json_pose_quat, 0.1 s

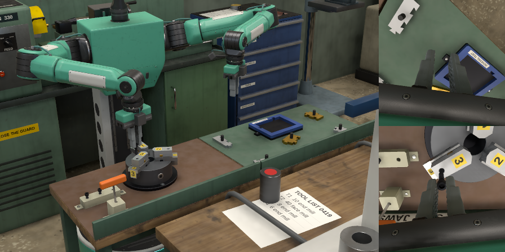R 693 -199 166, 0 0 -100, -27 96 0, 12. L 500 293 183, -1 0 -100, -59 81 0, 20. Camera 2175 -732 937, -82 40 -42, 45 89 -3
{"right": {"position": [0.693, -0.199, 0.166], "rotation": [0.001, -0.136, 0.991, 0.002], "gripper": 0.012}, "left": {"position": [0.500, 0.293, 0.183], "rotation": [0.004, 0.312, -0.950, 0.000], "gripper": 0.020}}

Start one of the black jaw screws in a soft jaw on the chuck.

{"right": {"position": [0.693, -0.199, 0.154], "gripper": 0.008}, "left": {"position": [0.501, 0.293, 0.183], "rotation": [0.003, 0.312, -0.950, -0.001]}}
